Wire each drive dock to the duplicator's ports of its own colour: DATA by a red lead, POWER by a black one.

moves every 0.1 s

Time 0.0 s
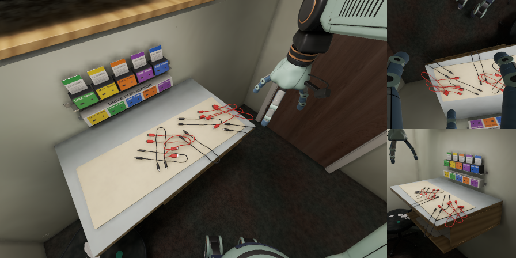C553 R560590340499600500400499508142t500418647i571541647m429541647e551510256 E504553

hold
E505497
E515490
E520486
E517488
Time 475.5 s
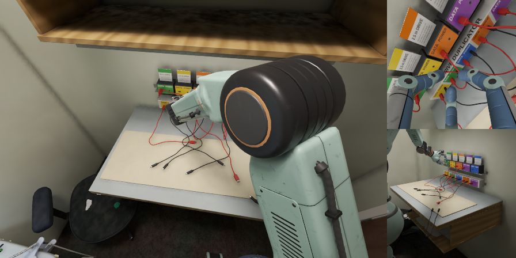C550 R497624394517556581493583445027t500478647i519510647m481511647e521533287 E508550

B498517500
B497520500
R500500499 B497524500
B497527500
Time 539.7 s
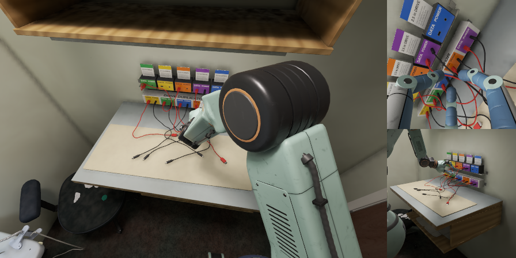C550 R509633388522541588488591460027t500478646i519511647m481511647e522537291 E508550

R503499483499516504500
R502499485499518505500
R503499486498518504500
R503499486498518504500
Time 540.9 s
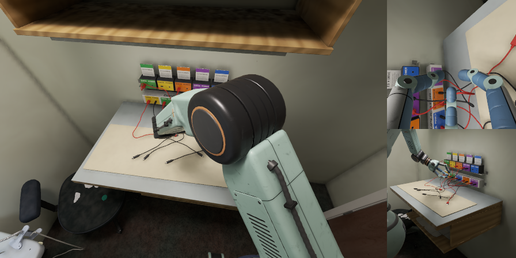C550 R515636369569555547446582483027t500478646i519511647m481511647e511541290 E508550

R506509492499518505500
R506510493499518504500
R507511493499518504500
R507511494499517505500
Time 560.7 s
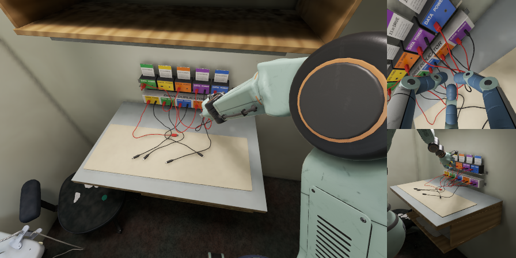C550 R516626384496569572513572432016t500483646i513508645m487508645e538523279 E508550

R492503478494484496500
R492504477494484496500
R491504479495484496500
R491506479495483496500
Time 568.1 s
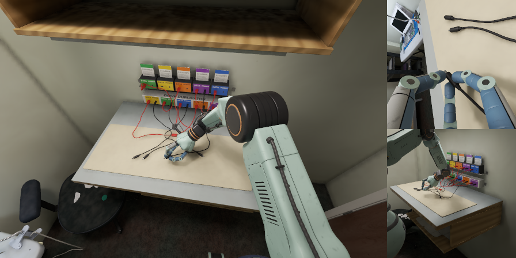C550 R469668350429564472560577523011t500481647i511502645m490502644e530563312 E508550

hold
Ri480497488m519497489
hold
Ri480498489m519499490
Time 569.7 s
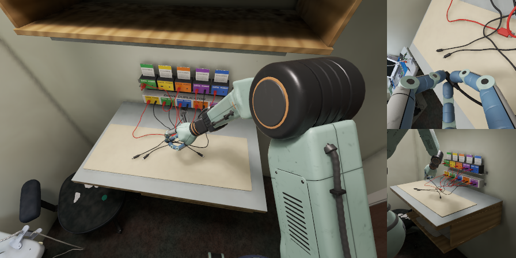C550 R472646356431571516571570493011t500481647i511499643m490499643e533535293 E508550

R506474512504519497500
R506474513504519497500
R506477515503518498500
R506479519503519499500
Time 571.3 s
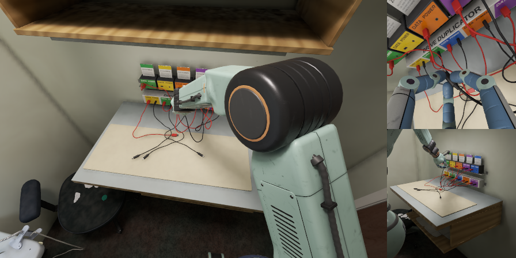C550 R483630397490571570528569434011t500481647i511499643m490499643e523536291 E508550

R502501525501517503500
R503502525501518503500
R503503524501517503500
R503503524501517504500
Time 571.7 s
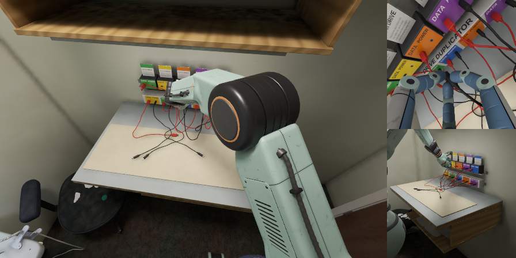C550 R484630406503570571510570430011t500481647i511499643m490499643e518545297 E508550

R503503525501517505500
R503504526501514505500
R504504526501510503500
R504504525501505502500
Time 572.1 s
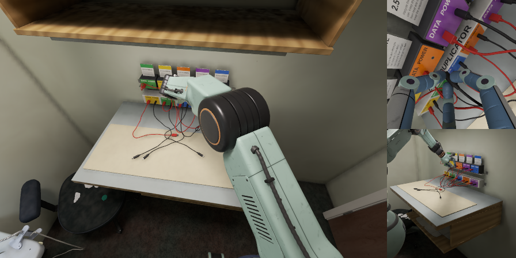C550 R486632419515571569488571430011t500481647i511499643m490499643e515557303 E508550

R504504523
R503502514
hold
hold
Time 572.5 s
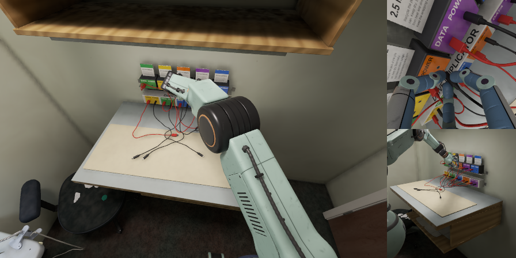C550 R487633425515570569486571431011t500481647i511499643m490499643e515563307 E508550

hold
R499500503498500500500
R498499507496499501500
R499500507
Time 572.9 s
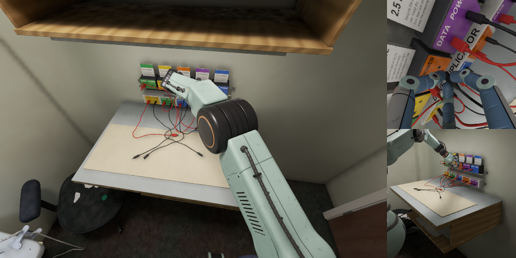C550 R487633426515572568486570430011t500481647i511499643m490499643e514566308 E508550

R500500506
R501500504
R501500503
R501500503
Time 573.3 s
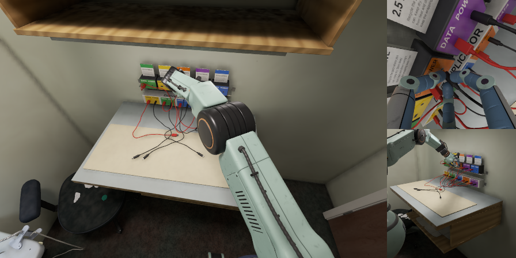C550 R487633428514573567486569428011t500481647i511499643m490499643e515569309 E508550

R500500503
R500500503
R500500503
R501500504
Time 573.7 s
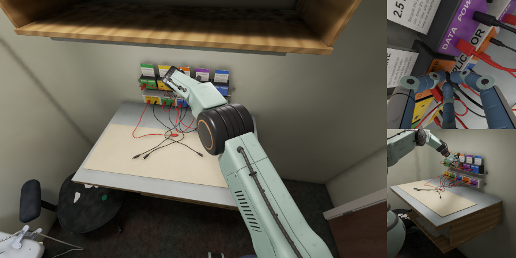C550 R487633429514573567486569428011t500481647i511500643m490499643e514571310 E508550

R501500504
R501500505
R501500505
hold
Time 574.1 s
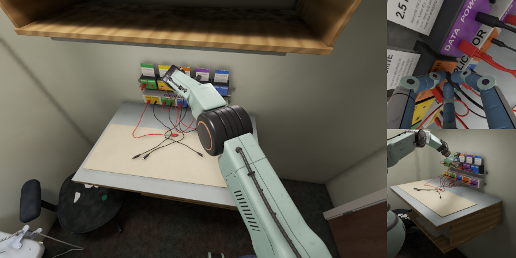C550 R487633430514573567486568428010t500481647i511501644m491500643e514572311 E508550

hold
R502502504504500499500
R503503504506500499500
R503501505498501500500
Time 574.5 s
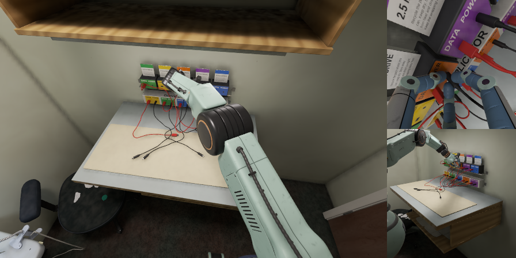C550 R488633431514570570487572431010t500482646i511502644m491500643e515571310 E508550

R503499506491501501500
R502501506498500500500
R502503506508499499500t500496501
R502502506502500500500t500493503
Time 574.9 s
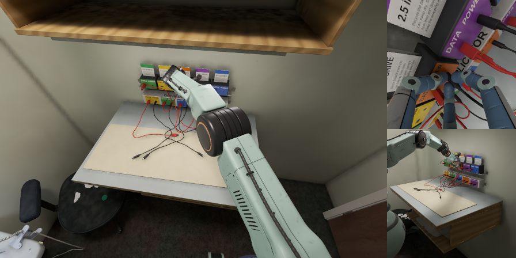C550 R488633431515571569487571430008t500485645i511502644m491501643e514573311 E508550

R502500508493500501500t500490504
R503500508496500501500t500487505
R502503507503499500500t500482506
hold
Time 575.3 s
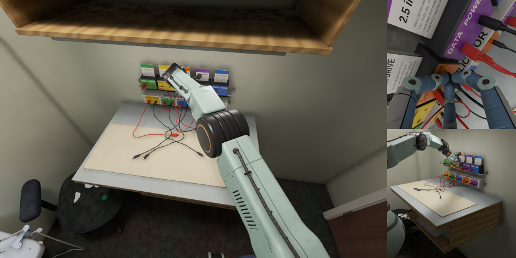C550 R488633432514573567486568428007t500486644i511502644m491501643e514576312 E508550

R501502507500500500500
hold
Rt500494502
Rt500490503
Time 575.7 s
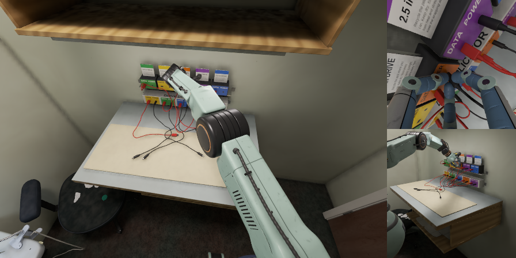C550 R488633432514573567486568428007t500486644i511502644m491501643e514576313 E508550

Rt500486505
Rt500481506
Rt500477507
R501502506t500473508
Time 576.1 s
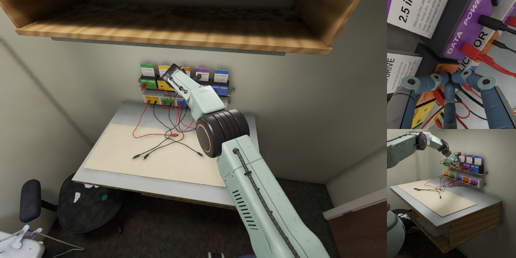C550 R488633432514573567486568428007t500486644i511502644m491501643e514576313 E508550

R501501504
R501500501
R501500500
R500499500
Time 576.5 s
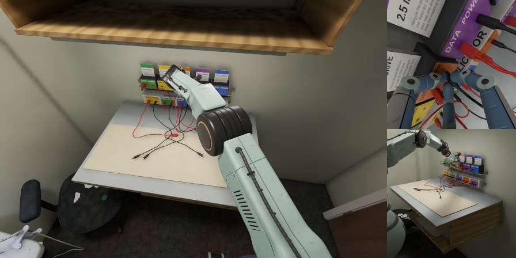C550 R488633431514573567487568428010t500483646i511500644m491499643e515573311 E508550

hold
R501499502
R501499505
R502499506
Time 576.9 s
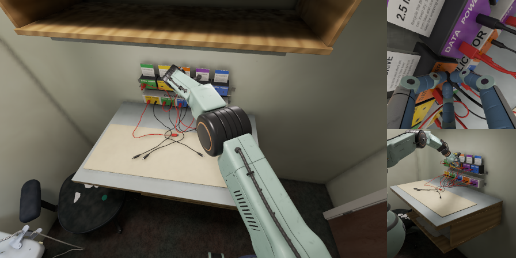C550 R488633431514573567487568428010t500483646i511499644m491498643e514573311 E508550

hold
hold
Rt500498501i505504498m493505500
Ri510506499m490506499
Ri510506499m490506499
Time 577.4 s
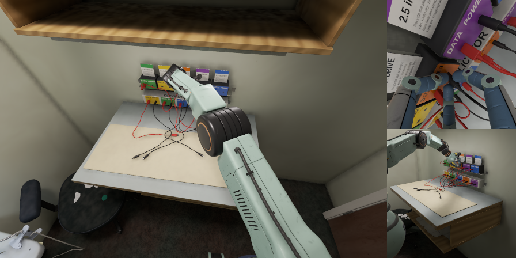C550 R488633431514573567487568428014t500486644i517503642m486503641e514574311 E508550

Rt500492502i512506499m489505498
Rt500488504i506503500m486505500
Rt500484505i501500501m481506503
R500500503t500480506m480506506
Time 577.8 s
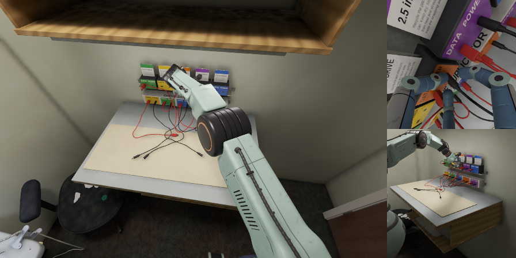C550 R488633431514573567487568428026t500485644i524507642m477506640e514574312 E508550

Rt500477507m486503506
Rt500475508m492500505
Rt500473508m497497504
Rt500473508m500496503
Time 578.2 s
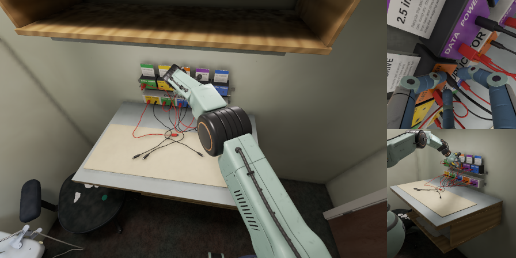C550 R488633431514573567486568428029t500482646i523506643m475506646e514574312 E508550

Rt500473507m503495502
R499500506t500497501i498506504m507504501
R499498503t500501499i500507503m507505499
R498496498t500505498i494502500m512501496
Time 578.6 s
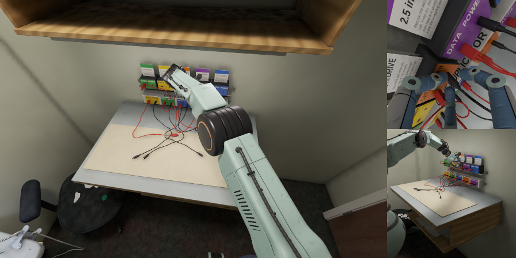C550 R488632431514573567486568428024t500485645i522512646m482509646e515573311 E508550

R497491488t500508496i488495495m514494493
R496486478t500509495i487493494m513493493
R494484468t500493502i500500502m495503503
R493486461i504503505
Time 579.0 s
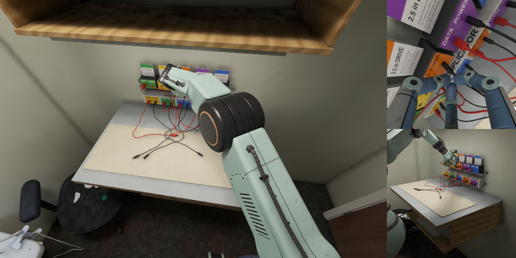C550 R486627420514573567486569429011t500487644i513508644m489506643e515559305 E508550

R492489456t500491504
R493493457i502501502
R495496472
R499499490499500500500
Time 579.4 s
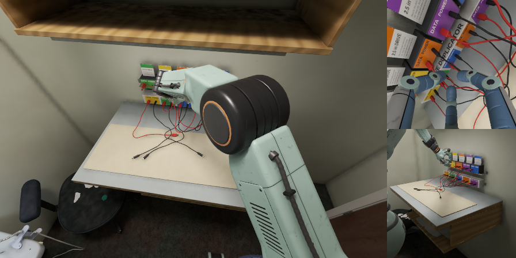C550 R483624406514573567486569429022t500481647i517510647m484509646e515544296 E508550

hold
hold
hold
hold
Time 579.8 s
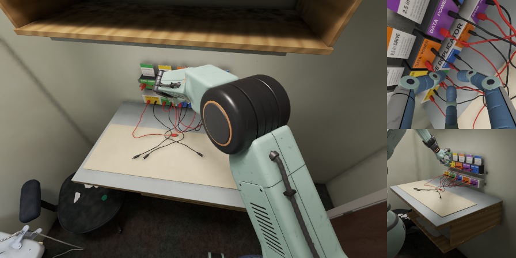C550 R483624406514573567486568428022t500481647i517510647m484509646e516544295 E508550

R495502504506502496500t500496500i503502500m497502500
R491504508512503492500
R488505510515503492500m497502500
R489505510516502493500
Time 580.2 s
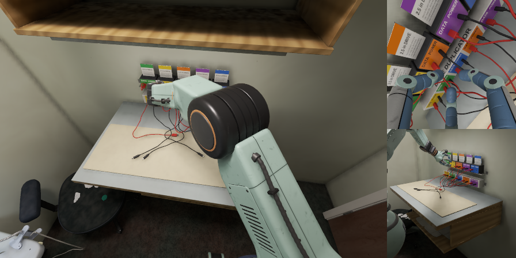C550 R480625409523559577491580441029t500477647i519511647m481511646e511549296 E508550

R491505510517501494500
R491505510518500495500
R491505510518498497500
R493505511518497498500
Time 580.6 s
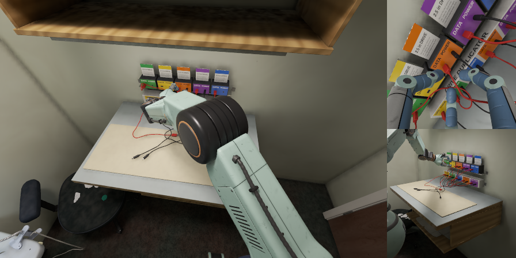C550 R477627414526536590497593463030t500477647i519511647m480511646e505557299 E508550

R495505511517495500500
R496505512516494501500
R499505515513495501500
R501506518509496501500
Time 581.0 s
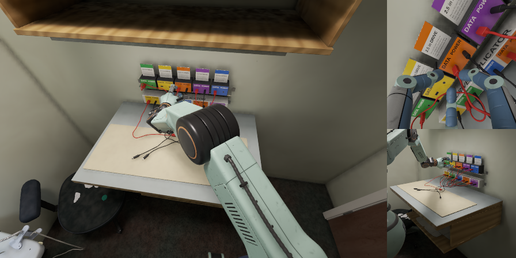C550 R475628420519517597498599483030t500477647i520511647m480511646e504565302 E508550

R502509519
R503512518
R503513513
R501513507
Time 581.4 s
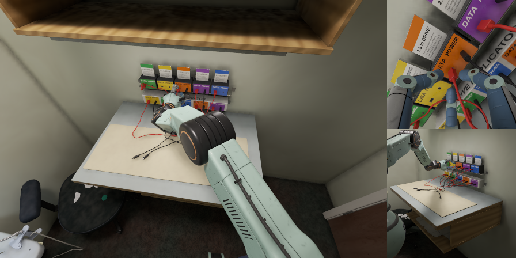C550 R476633427518515597498599485030t500477647i520511647m480511646e505574306 E508550

R500508503
hold
hold
hold
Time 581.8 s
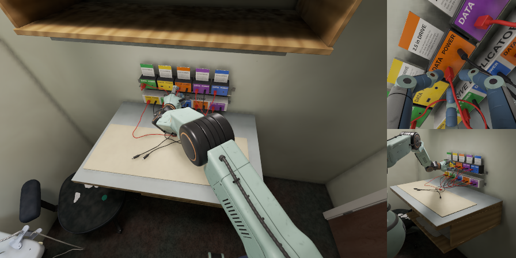C550 R476635427518515597498599485030t500477647i519511647m480511646e504576307 E508550

hold
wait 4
Ri501500499
hold
Ri501500500
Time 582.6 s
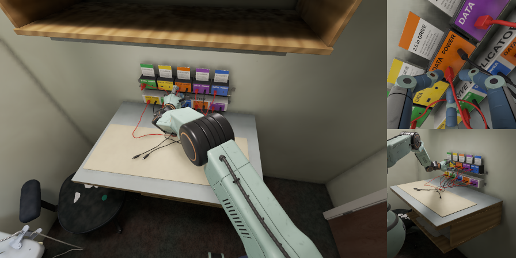C550 R476635427518515597498599485030t500477647i520511646m480511646e504576307 E508550

Rt500511500i491495501m510494500
R498501500500500501500
Rt500504498i495498498m505497498
Rt500515492i481489488m519489488
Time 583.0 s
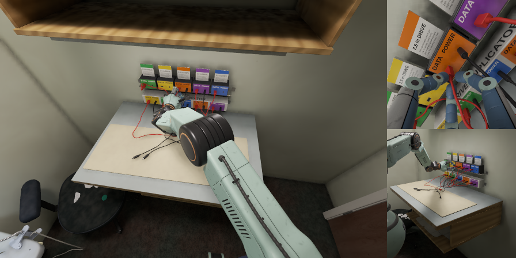C550 R476635427518515597497599485012t500486646i513507647m488507646e504576307 E508550

R500500501t500506498i492496497m507496497
R500500502t500514494i483490490m516491490
R500500502t500508496i489494494m510494494
R501499503t500505497i493496496m507496496
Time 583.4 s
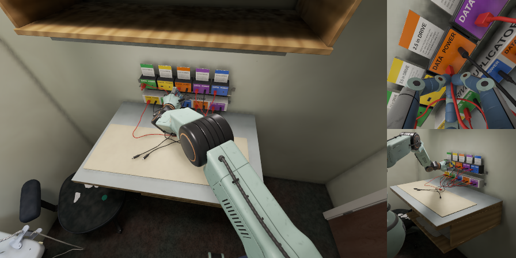C550 R476635428518515597497599485001t500491644i508504644m493504644e504577307 E508550

R502499503t500501499i497499499m502499499
R503498503t500501500
R503498503m503499499
R503499505t500503499i496498498m504498498
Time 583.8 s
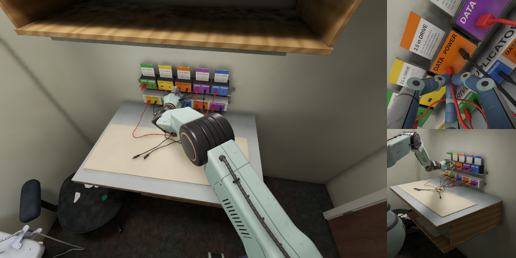C550 R476634428518515597497599485002t500491645i508504644m492504644e505576307 E508550

R503500506i495497498m506497498
R503500507t500504498i494496497m507497497
R503500508t500505498i493496497m507496497
R503500509i492495496m508496496
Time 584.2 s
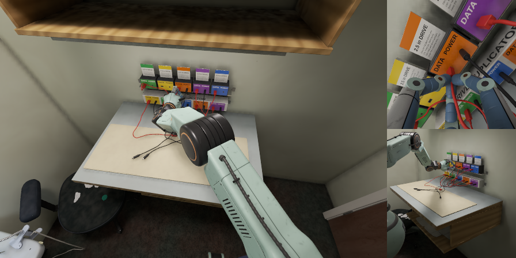C550 R476634429517515597498599485002t500491644i508504644m492504644e505576308 E508550

R503500509t500506497i491495495m509495495
Rt500507496i490494494m510494494
Rt500508496i489493494m511494494
Ri488493493m512493493
Rt500509496i487492493m513492493
R503500507t500510495i486492492m514492492
R503500505i485491491m515491491
